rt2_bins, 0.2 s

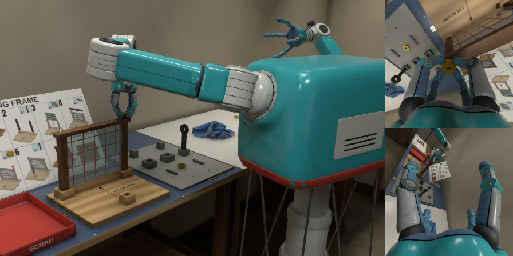R 496 -288 451, 10 99 -7, 99 -10 7, 126, tips 0 -73 123, 72 0 123, 0 72 123, -72 0 123. L 486 367 229, 0 0 -100, -50 86 0, 23, tips 0 18 125, 18 0 124, 0 -19 124, -18 0 125. Base. Camera -737 916 599, 79 -53 -30, -55 -84 4

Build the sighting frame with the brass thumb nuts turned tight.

0 128 128 128 128 128 128 0 128 128 128 128 128 128 128 128 128 128 128 128 129 128 129 128 128 62 243 128 119 124 116 128 121 128 140 121 140 128 122 128 128 128
